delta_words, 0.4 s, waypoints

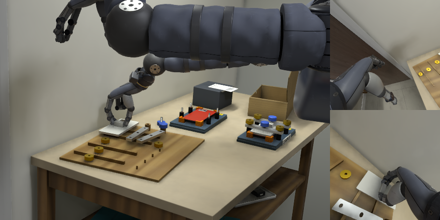R -110 537 1629, 0 100 0, -92 0 40, 27, tips 15 25 124, 23 67 125, 7 67 125, -10 40 62, -21 40 56. L -164 221 1255, 0 100 0, 95 0 -30, 96, tips 15 12 123, 21 -106 124, 4 -106 125, -13 -107 122, -28 -104 102. Base. Camera 578, 2 29 96, 100 -6 0

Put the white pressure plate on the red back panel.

R right 5 up 20 close 14t502516496i499491498m500492497r500501496l500501497 L right 0 B500500499
